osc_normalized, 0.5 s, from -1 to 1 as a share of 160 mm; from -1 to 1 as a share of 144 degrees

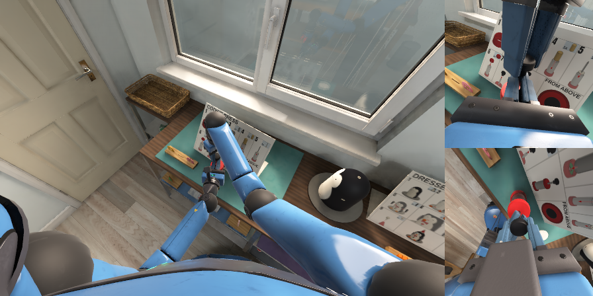R 554 64 236, 0 0 -100, 65 -76 0, 34. L 553 63 195, 98 -6 -21, -7 -100 0, 9. Base. Camera 103 5 931, 58 4 -81, 7 -100 0

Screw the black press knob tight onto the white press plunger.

[-0.004, -0.001, -0.012, -0.002, 0.001, -0.445, 0.49, 0.000, 0.000, 0.000, 0.000, 0.000, 0.000, 1.00, 0.000, 0.000, 0.000]
